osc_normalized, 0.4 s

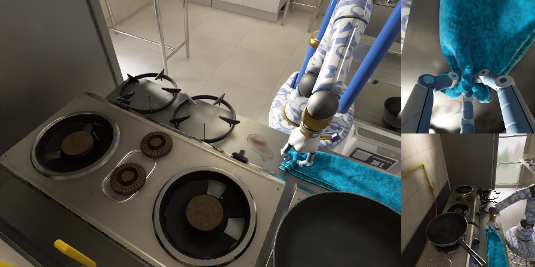R 374 35 17, 1 1 -100, 100 0 1, 10, tips 0 -15 144, 10 5 143, -11 5 143. Base. Camera 925 -20 717, -55 -31 -78, -49 87 0

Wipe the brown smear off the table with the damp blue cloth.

[0.180, -0.442, -0.011, 0.000, 0.000, 0.000, 0.89, 0.000, 0.000, 0.000, 0.000, 0.000, 0.000, 0.000, 0.000, 0.000, 0.000, 0.000, 0.000]
